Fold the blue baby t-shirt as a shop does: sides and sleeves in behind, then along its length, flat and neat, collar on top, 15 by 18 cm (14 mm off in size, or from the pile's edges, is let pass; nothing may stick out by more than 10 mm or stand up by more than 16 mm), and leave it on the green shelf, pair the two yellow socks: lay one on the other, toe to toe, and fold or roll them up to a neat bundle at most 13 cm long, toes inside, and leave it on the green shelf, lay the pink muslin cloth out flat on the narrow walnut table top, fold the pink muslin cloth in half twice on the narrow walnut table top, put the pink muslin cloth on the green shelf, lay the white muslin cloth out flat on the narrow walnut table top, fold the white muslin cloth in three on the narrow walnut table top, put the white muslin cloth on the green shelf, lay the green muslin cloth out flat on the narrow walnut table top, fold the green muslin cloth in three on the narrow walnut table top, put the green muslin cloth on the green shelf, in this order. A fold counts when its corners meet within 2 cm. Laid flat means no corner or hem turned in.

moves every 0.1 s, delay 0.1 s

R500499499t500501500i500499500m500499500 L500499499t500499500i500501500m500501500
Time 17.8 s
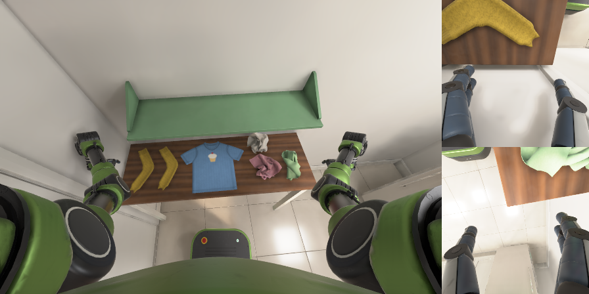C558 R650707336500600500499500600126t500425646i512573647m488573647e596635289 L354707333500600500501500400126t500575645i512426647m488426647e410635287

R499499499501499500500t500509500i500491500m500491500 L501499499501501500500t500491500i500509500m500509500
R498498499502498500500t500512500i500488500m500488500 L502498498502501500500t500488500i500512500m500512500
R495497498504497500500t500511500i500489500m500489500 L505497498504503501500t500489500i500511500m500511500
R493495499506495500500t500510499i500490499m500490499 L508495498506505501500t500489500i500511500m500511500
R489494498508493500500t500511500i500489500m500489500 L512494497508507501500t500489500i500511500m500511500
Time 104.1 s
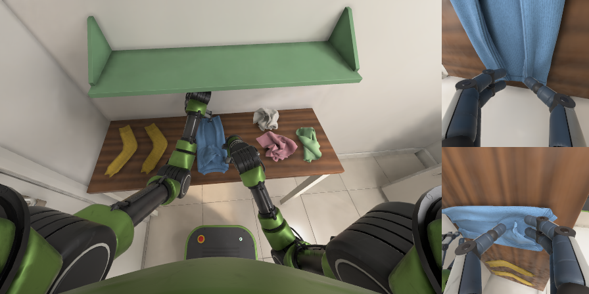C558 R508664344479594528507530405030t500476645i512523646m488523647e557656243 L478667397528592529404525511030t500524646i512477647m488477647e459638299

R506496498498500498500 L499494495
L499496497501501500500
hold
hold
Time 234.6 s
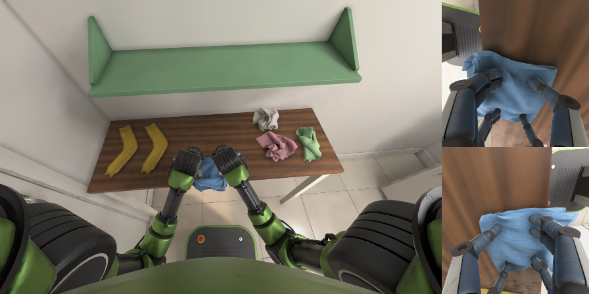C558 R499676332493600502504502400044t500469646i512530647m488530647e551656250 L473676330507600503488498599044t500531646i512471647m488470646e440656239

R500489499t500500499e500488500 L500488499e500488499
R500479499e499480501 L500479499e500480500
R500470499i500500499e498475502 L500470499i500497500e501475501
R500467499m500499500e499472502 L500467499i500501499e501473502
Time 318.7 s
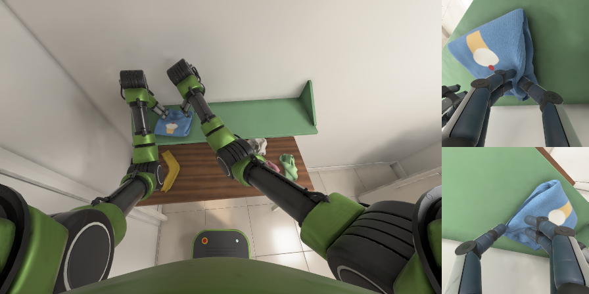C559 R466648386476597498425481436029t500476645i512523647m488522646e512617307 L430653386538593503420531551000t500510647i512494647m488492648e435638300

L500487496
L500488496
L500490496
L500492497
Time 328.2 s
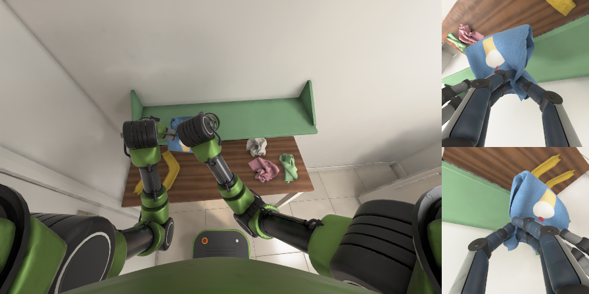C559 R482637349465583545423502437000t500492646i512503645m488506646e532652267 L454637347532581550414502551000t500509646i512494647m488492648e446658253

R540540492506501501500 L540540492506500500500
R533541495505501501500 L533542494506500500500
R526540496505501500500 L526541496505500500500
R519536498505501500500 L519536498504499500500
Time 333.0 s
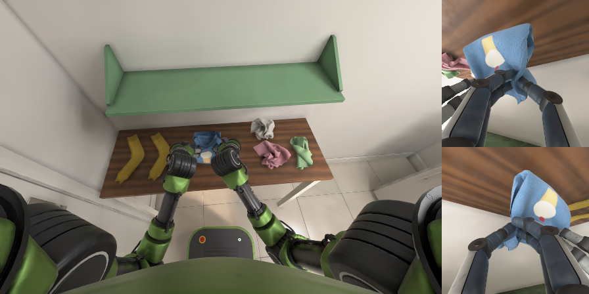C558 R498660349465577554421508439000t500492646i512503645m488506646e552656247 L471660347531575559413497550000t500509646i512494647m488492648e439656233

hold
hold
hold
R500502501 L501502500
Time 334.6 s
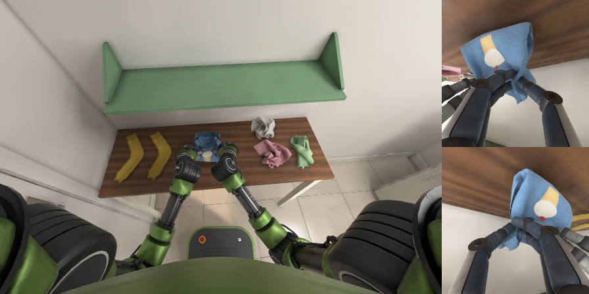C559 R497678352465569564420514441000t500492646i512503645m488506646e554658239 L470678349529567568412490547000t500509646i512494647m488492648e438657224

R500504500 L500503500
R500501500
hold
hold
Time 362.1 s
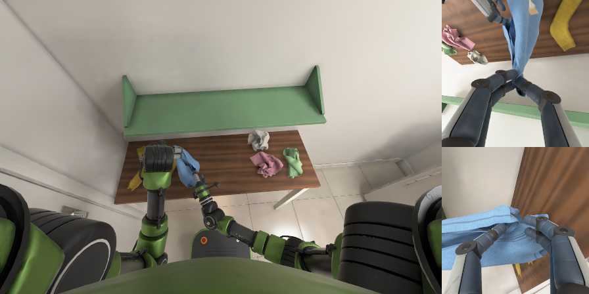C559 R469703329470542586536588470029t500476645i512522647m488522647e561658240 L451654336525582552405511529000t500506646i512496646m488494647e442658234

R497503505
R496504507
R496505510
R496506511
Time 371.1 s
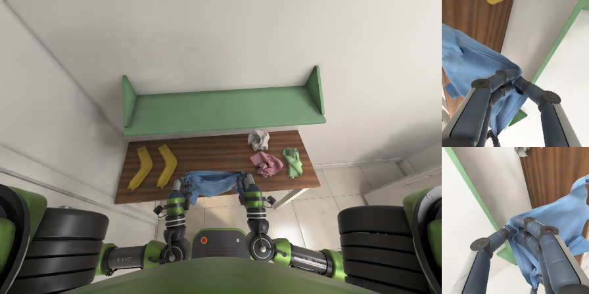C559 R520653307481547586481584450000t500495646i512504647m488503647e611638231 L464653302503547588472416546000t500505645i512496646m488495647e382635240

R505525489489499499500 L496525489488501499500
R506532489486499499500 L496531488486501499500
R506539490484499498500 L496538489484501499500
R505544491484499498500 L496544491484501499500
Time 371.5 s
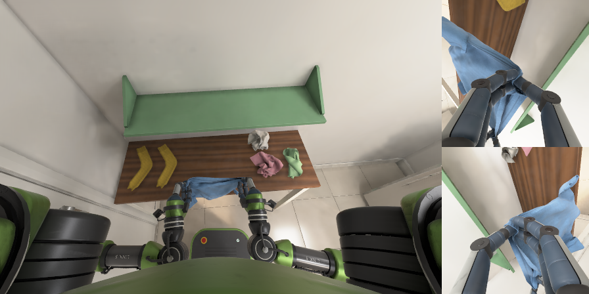C559 R521663304481558579482577439000t500495646i512504647m488503647e613637232 L463663299505558581472423557000t500505645i512496646m488494647e380633244

R504549493484499498500 L497549492484500499500
R504551495484499499500 L497551494484500499500
R503552496484499499500 L498553495484501499500
R503553497485499499500 L498553497484501499500
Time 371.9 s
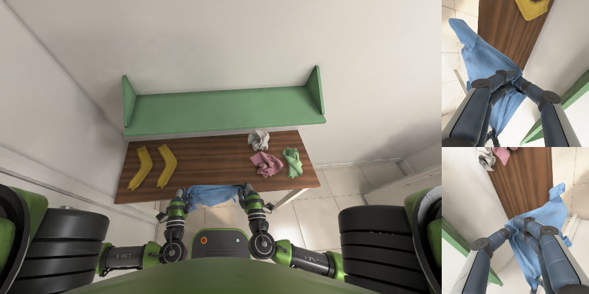C559 R522679302481571568484566426000t500495646i512504647m488503647e611637227 L462679297506571570471434570000t500505645i512496646m488494647e380633237

R502554499485499499500 L499554499485501499500
R501555501485499499500 L499554501485501499500
R500555503485499499500 L499555503486501499500
R500555505486499499500 L499555505486501499500
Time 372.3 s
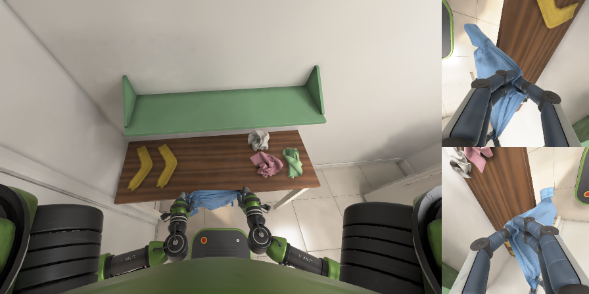C559 R523697302482582555486553416000t500495646i512504647m488503647e604639218 L462697297507582557471447580000t500505645i512496646m488494647e386635222

R500552507486499498500 L499553507486501499500
R500549510486499499500 L499549509486501498500
R499544519488499499500 L499544518487501499500
R498539528489499499500 L498539528489501499500
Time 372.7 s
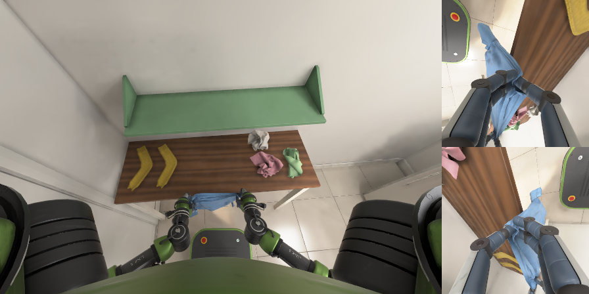C559 R523713305483589542488540409000t500495646i512504647m488503647e592644211 L462713299509589544472460587000t500505645i512496646m488494647e401639207

R497531540491500499500 L497531540491501499500
R497524548492500499500 L496524549492501499500
R497515553493500499500 L495515554493501499500
R497509554494499500500 L494508555494501499500
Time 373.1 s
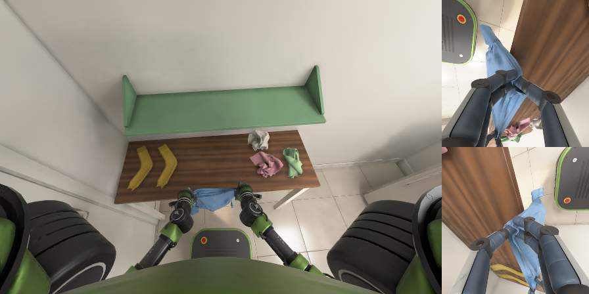C559 R521722318484593533488531406000t500495646i512504647m488503647e574651215 L461723312510593535472469591000t500505645i512496646m488494647e424647205

R497504552494499500500 L494503552495501499500
R497502548495499500500 L494501548496501500500
R497500541496500499500 L495500541496501500500
R497500533497500499500 L496500534
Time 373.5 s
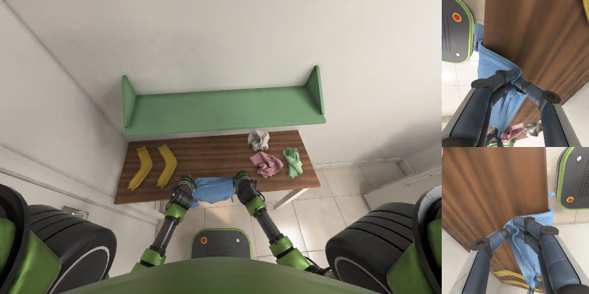C559 R520724333483595527489526404000t500495646i512504647m488503647e563656225 L459724327511595529473474593000t500505645i512496646m488494647e436653214

R498499525498500499500 L497499526498500500500
R499499518498500500500 L498499518498500500500
R500499510 L499499510
hold
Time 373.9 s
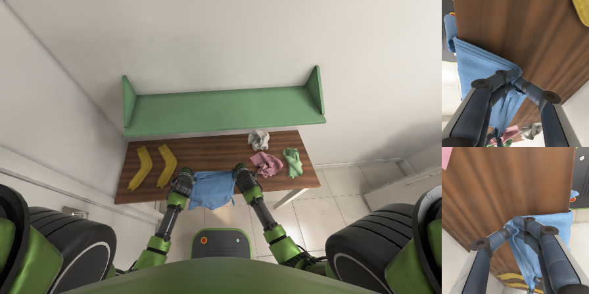C559 R519724340484596525490523403000t500495646i512504647m488503647e560657231 L459724334512596527473477593000t500505645i512496646m488494647e439655221

hold
hold
hold
hold
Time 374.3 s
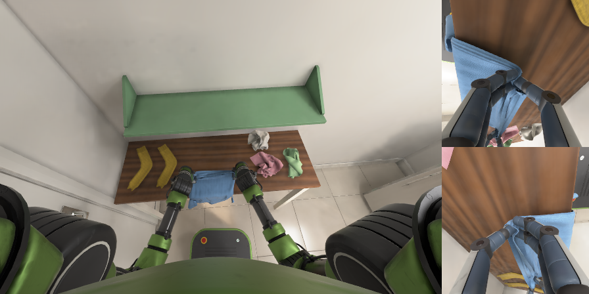C559 R519724340484596524489523403000t500495646i512504647m488503647e559657232 L459724335512596527473477593000t500505645i512496646m488494647e439655221

hold
hold
hold
hold
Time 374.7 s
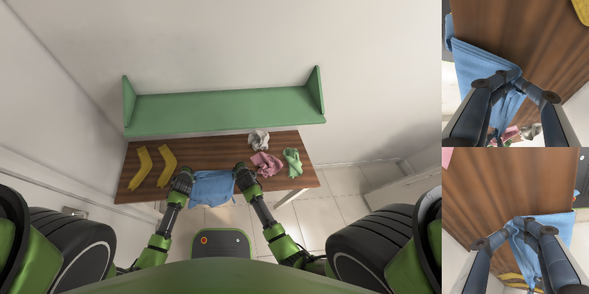C559 R519724340484596524489523403000t500495646i512504647m488503647e559657231 L459724335512596527473477593000t500505645i512496646m488494647e439655221

hold
hold
hold
hold
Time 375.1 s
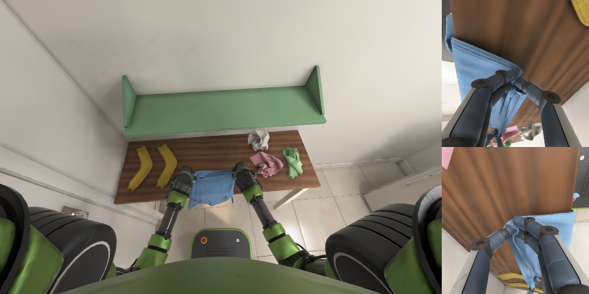C559 R519724340484596524489523403000t500495646i512504647m488503647e559657232 L459724335512596527473477593000t500505645i512496646m488494647e439655221

hold
hold
hold
hold
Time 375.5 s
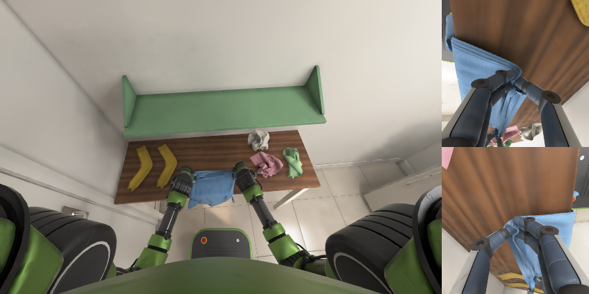C559 R519724340484596524489523403000t500495646i512504647m488503647e559657231 L459724335512596527473477593000t500505645i512496646m488494647e439655221

hold
hold
hold
hold
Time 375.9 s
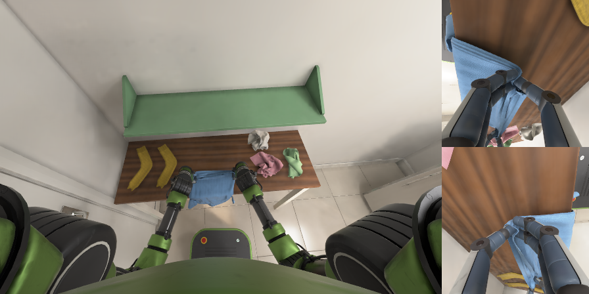C559 R519724340484596524489523403000t500495646i512504647m488503647e559657231 L459724335512596527473477593000t500505645i512496646m488494647e439655221

hold
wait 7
L500499499
Re500504499 Le500503499
R500499499e501507499 Le499507498
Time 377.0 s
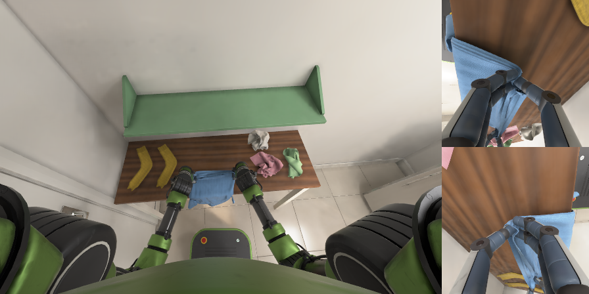C559 R519724340484596525489523403000t500495646i512504647m488503647e559657231 L459724335512596527473477593000t500505645i512496646m488494647e439656221

Re501511498 L500499499e499511498
R500498499e501515497 Le499514497
Re501518497 Le499517497
Re501521497 L500498500e499520497
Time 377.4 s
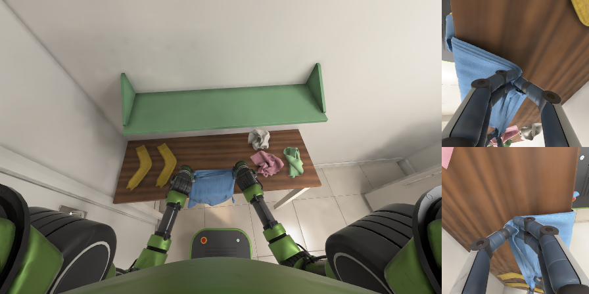C559 R522719340484596525489523403000t500495646i512504647m488503647e562656231 L461719335512596527473477594000t500505645i512496646m488494647e441655221

Re501523498 L500498500e499523497
Re501525498 Le499525497
Re501527498 Le499526498
Re500528499 Le499527498
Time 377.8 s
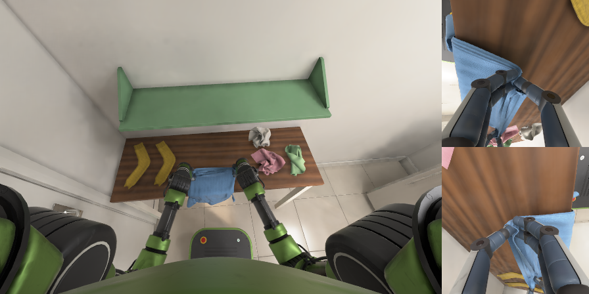C558 R518712344484596525489523403000t500495646i512504647m488503647e558657233 L458712339512596527473477594000t500505645i512496646m488494647e437655223

Re500528500 Le500528499
Re500528500 Le500528499
Re500528501 Le500528500
Re499528502 L500500499e500528501
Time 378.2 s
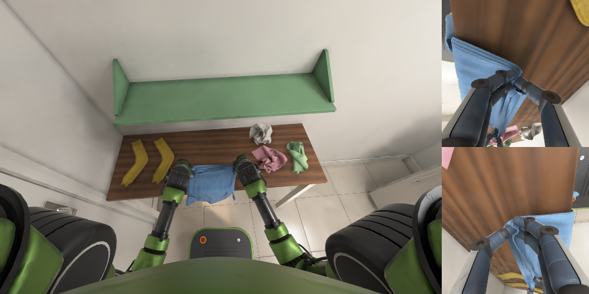C559 R521702343484596524490523403000t500495646i512504647m488503647e563657233 L461702337512596527472477593000t500505645i512496646m488494647e441654221

Re499528503 Le500528502
Re499528503 Le500528502
Re499526503 Le500526503
Re499522503 Le501523503
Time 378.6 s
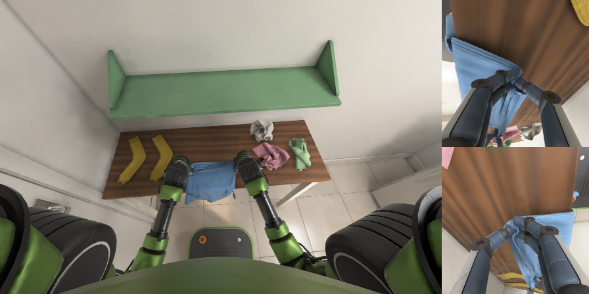C559 R520694341484596525489523403000t500495646i512504647m488503647e560658231 L459694336512596527474477594000t500505645i512496646m488494647e439655221

R501500499e499518503 Le500518503
Re499514502 L500500500
hold
R500500500
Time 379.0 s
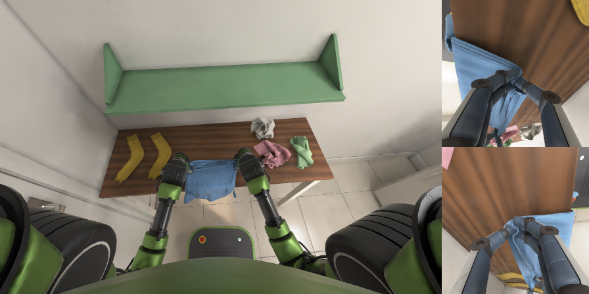C558 R521687341484596525488523403000t500495646i512504647m488503647e560655232 L460686337512596527474477594000t500505645i512496646m488494647e439653222

hold
hold
hold
R500500502 L499500502
R500500506 L499500505
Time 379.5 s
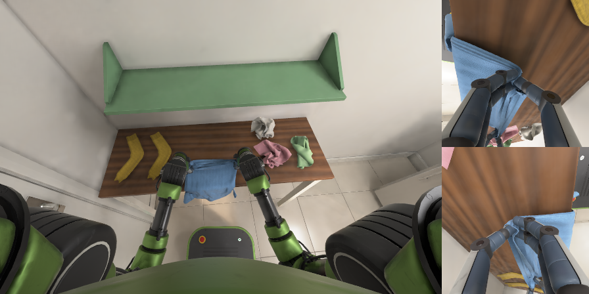C559 R520689336484596525489523403000t500495646i512504647m488503647e559657227 L460689331512596527473477594000t500505645i512496646m488494647e439656217

R500501512499500500500 L498501512499500500500
R500501518498500500500 L498501518498500500500
R499502525497500499500 L497502526497500500500
R498502532496500499500 L496502532496500500500
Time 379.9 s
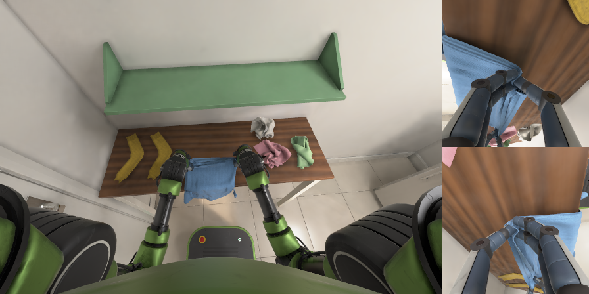C559 R520690342485596522489521403000t500495646i512504647m488503647e557658232 L459690337512596525473479594000t500505645i512496646m488494647e441657223

R498502538496500499500 L496503538496500500500
R498503543495500500500 L495503542496500500500
R498503545495500500500 L495503545495500500500
R497503547495500500500 L495503546495500500500
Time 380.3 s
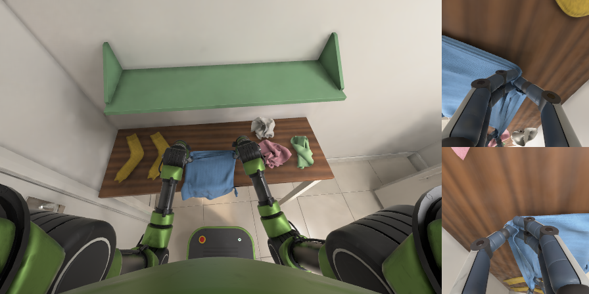C559 R519691354485597518489516402000t500495646i512504647m488503647e552658246 L458691349512597520473484595000t500505645i512496646m488494647e444658237

R497504546495500499500 L495503547495501500500
R497504547495499499500 L495504546495501500500
R497505546496499499500 L496505546495500500500
R497505547496500500500 L496505546495500500500
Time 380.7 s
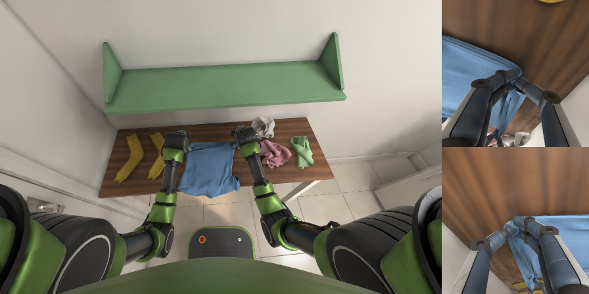C559 R522690373485598512490510401000t500495646i512504647m488503647e551652268 L460690369513598514474490596000t500505645i512496646m488494647e449654259

R496505546495500500500 L496505547495500499500
R496504546494500500500 L496505546495500499500
R497504544494500500500 L496504544495500500500
R497504540495500499500 L496504540494500500500
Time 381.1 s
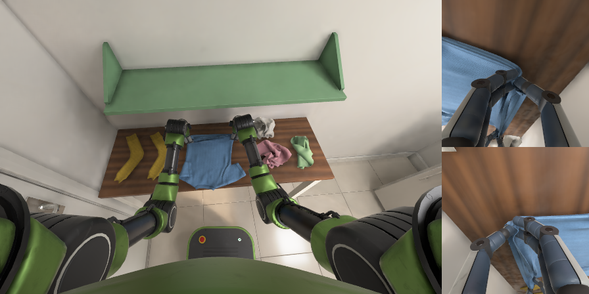C559 R520692388485599505490504401000t500495646i512504647m488503647e548646284 L459692383513599508474496597000t500505645i512496646m488494647e450650276

R498503534495500499500 L497503534495501500500
R498502527 L498502527496501500500
R499501520497500500500 L498501520497500500500
R499500514 L499500514498500500500
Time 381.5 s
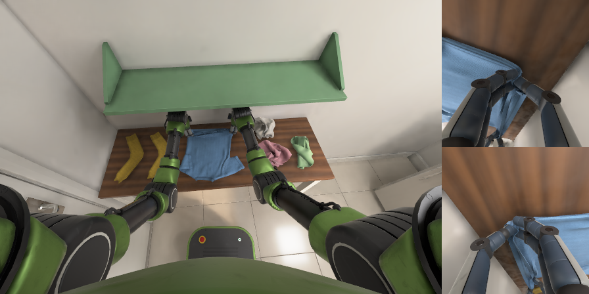C559 R519693398486599500491498400000t500495646i512504647m488503647e546639295 L458693393514599502475502597000t500505645i512496646m488494647e450644288

R500499508499500500500
hold
hold
hold
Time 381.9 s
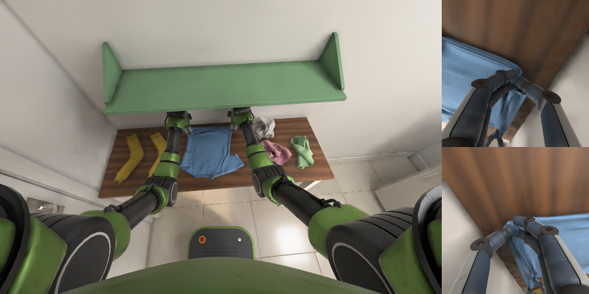C559 R519693400486599499491498400000t500495646i512504647m488503647e545637298 L458693395514599501475502597000t500505645i512496646m488494647e450643290

hold
R499499500 L498499500
R497500501 L496499500
R494500502 L493500500
R491501504499500500500 L490501499499500500500
R488501505 L487502499
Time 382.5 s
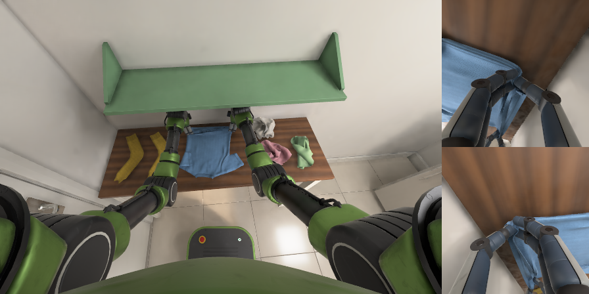C559 R518694401486599499491498400000t500495646i512504647m488503647e544636299 L456693395514599501475502597000t500505645i512496646m488494647e449643291

R486502507499500500500 L485503499
R485504508498500500500 L484504500498500500500
R486505509498500500500 L484505500498500500500
R488506508497500500500 L486505501497500500500
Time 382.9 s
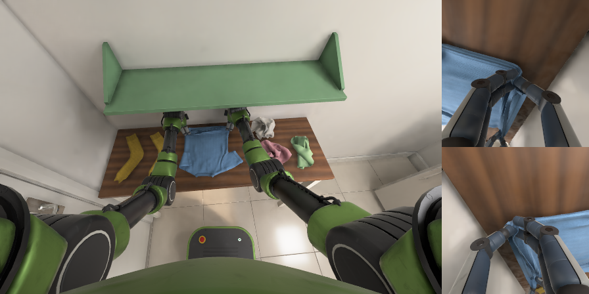C559 R513695403486599497491495401000t500495646i512504647m488503647e542631304 L451695395514599499475504597000t500505645i512496646m488494647e448642292

R490505507 L489506500497500500500
R493504505498500500500 L492505500
R495503503 L494503500
L497501500499500500500
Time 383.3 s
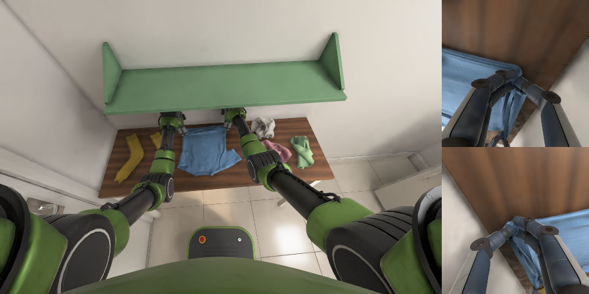C559 R510697405486599494491493401000t500495646i512504647m488503647e540626309 L449697396514599497475507597000t500505645i512496646m488494647e447641293

R499500500
L499500499
hold
hold
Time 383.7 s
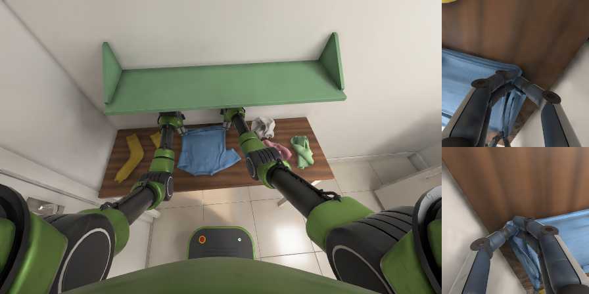C559 R510697406486599494491493401000t500495646i512504647m488503647e539626309 L448697396515599496475508597000t500505645i512496646m488494647e446641294

R502498501505500500500t500521487i500483491m500484491 L499499500505500501500t500480488i500515492m500518491
R502496502509500500500t500508494i500495496m500496496 L498498502510500501500t500492494i500504496m500506495
R502495503513501501500t500493499i500508499m500509499 L498496504513499501500t500507499i500492500m500493499
R502494503515501501500t500487500i500513500m500512500 L497495506515499501500t500513501i500487501m500489500
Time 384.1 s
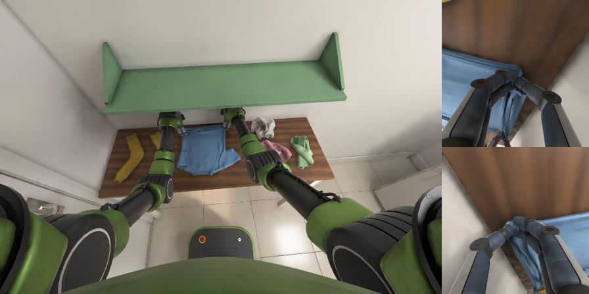C559 R510697407486599501491500400000t500494644i512506646m488505646e540629306 L447697397514599503475500597000t500506644i512494645m488493646e446643291

R502496503515501501500t500485501i500514501m500515501 L497495507515499502500t500514501i500487501m500487500
R502496503515501501500t500488501i500509501m500510501 L498496508516499502500
R501497503515501502500t500496500i500503500m500505500 L499496509516499501500t500503500i500497500m500496500
R501497504516501502500t500499500m500501500 L499496509516499501500
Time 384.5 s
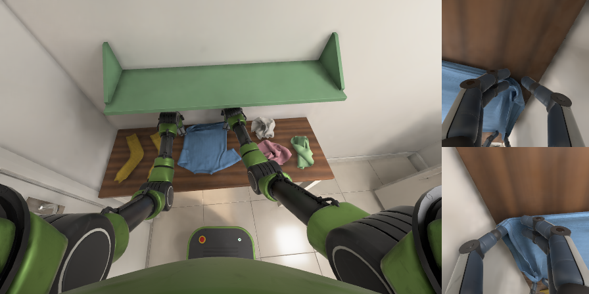C559 R511696409485597518490516402020t500481645i512518647m488518647e542636299 L446695400512597520474484595021t500519645i512482646m488482646e447646285

R501496504516501502500m500499500 L499496509516499501500m500501500
R501496504516501501500t500503499i500497499m500497499 L499496510516499501500m500501500
R502496503515501501500t500504499i500496499m500496499 L499496510516499501500
R502496502515501501500t500504499 L499496509515499501500
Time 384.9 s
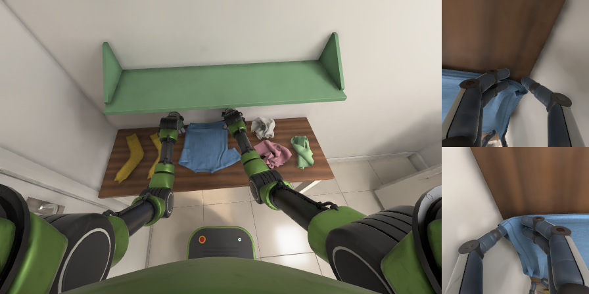C559 R511694411484592536488534407014t500484644i512515646m488515646e543640292 L446694404511592538473465590019t500519645i512482646m488482646e447648281

R501495501513501502500 L499496506513499501500
R501494499510501501500 L500494503510499501500
R501490498507500501500 L500492500507499501500
R502488496 L500489498
